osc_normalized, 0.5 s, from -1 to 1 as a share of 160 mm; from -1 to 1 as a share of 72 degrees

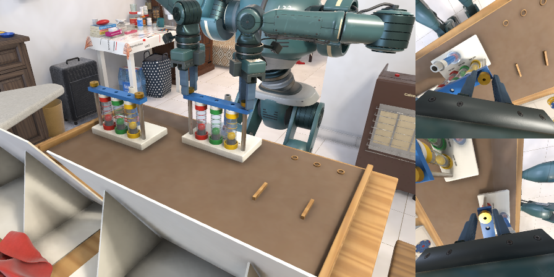R 413 -90 188, 1 0 -100, -100 -7 -1, 35. L 412 96 188, 0 0 -100, 65 76 0, 35. Base. Camera 1152 466 526, -73 -49 -48, -55 83 0

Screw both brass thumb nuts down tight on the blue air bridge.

[-0.001, 0.003, -0.003, -0.008, 0.000, 0.375, 0.36, 0.000, -0.004, -0.001, 0.004, -0.004, 0.774, 0.36, 0.000, 0.000, 0.000]
